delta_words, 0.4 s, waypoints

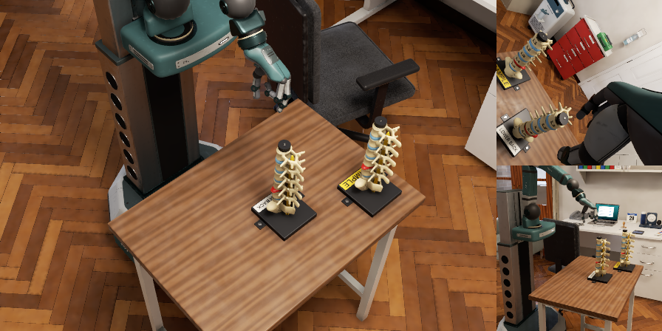R 49 1067 1046, -14 98 -17, 78 0 -63, 32, tips 15 14 124, 15 80 126, 6 43 74. Base. Camera 2183, 0 78 63, 100 0 0

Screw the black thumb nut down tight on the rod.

done
